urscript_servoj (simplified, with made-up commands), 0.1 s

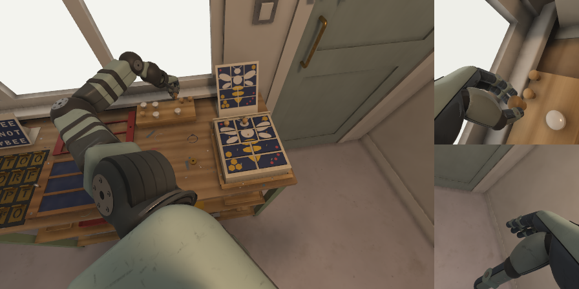R joints 153 -12 -60 123 -57 -9 -17, 429 -356 359, 0 0 -100, 100 0 0, 81, tips 13 -10 103, 18 89 104, 3 90 105, -11 90 102. L joints 140 106 44 85 54 19 -87, 386 634 135, -1 1 -100, -87 -50 0, 15, tips 13 -25 104, 20 -53 105, 5 -52 105, -8 -34 50. Torso joints 796. Base. Head 47 58. Camera 99 52 715, 36 38 -85, 73 -69 0
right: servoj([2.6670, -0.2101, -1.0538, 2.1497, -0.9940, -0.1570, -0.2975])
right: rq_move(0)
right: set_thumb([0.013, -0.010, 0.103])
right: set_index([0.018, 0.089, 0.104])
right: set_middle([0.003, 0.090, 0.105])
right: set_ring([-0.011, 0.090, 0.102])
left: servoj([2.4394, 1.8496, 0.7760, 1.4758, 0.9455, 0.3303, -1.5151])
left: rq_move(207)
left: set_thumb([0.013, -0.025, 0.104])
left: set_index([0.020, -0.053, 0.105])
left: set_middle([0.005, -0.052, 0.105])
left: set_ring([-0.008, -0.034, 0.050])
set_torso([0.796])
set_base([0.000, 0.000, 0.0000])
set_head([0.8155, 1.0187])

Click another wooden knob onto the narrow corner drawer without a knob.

right: servoj([2.6649, -0.2101, -1.0524, 2.1497, -0.9933, -0.1548, -0.2972])
left: servoj([2.5047, 1.8238, 0.6874, 1.6403, 0.9896, 0.4334, -1.3374])
left: rq_move(254)
left: set_thumb([0.014, -0.037, 0.101])
left: set_index([0.019, -0.047, 0.103])
left: set_middle([0.005, -0.045, 0.102])
left: set_ring([-0.008, -0.035, 0.048])
set_base([0.000, 0.000, -0.0002])
set_head([0.8143, 1.0183])
